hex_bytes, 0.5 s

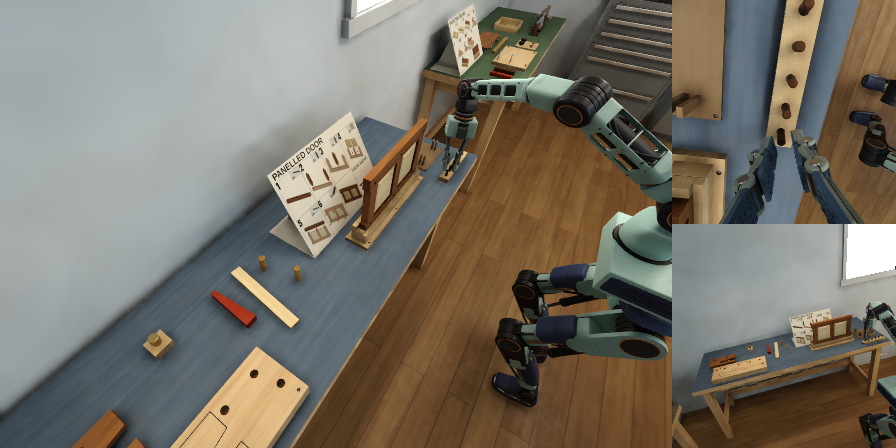R 445 770 998, -2 98 -18, 99 -1 -16, 21. Base. Camera 835, 1 74 67, 100 -1 0

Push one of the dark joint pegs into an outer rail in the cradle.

8147F9897800800800D9A800800800
